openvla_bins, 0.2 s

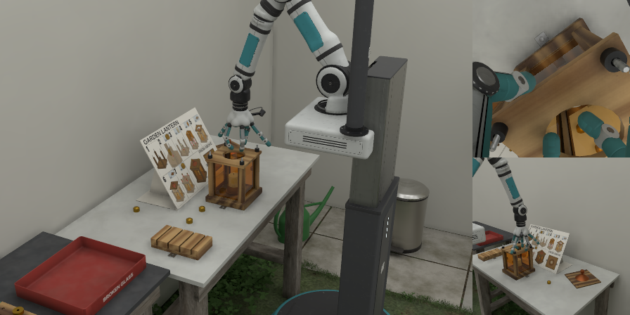R 15 -50 2256, 0 92 40, -46 36 -81, 56, tips 0 -36 147, 108 -35 134, 21 28 147, -21 29 146, -108 -35 133. Base. Camera 1073, -1 -91 -41

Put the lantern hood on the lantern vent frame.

129 109 119 128 128 128 90 128 128 128 129 128 127 128 128 128 128 128 128 127 128 127 128 128 128
